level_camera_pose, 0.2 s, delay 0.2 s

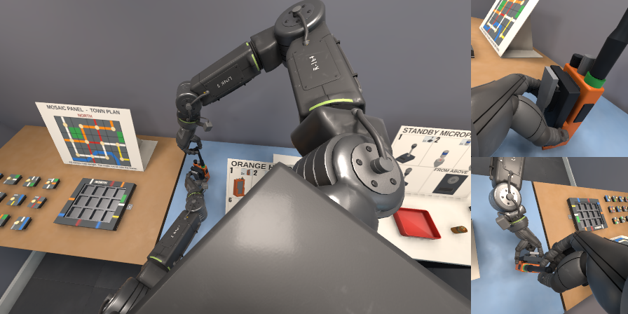R -137 492 353, 32 93 20, -79 37 -49, 6, tips 13 30 104, 20 48 105, 5 48 104, -8 34 50, -18 34 45. L -161 691 346, 35 56 75, 91 0 -42, 52, tips 14 -8 104, 21 -72 105, 7 -72 106, -9 -36 47, -18 -35 42. Base. Head -45 57. Camera 738, 0 84 54, 100 0 0
R466623338532593520421537451006t500500500i500500500m500500500r500500500l500500500 L460673336535556575591500458052t500500500i500500500m500500500r500500500l500500500 B500500500 E500500

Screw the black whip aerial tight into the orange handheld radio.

R465623338532593520421538451020t499493501i499507501m500509501r500500504l501499504 L460674336535556575591500458037t501463490i498520498m499517496r500501500 E501500
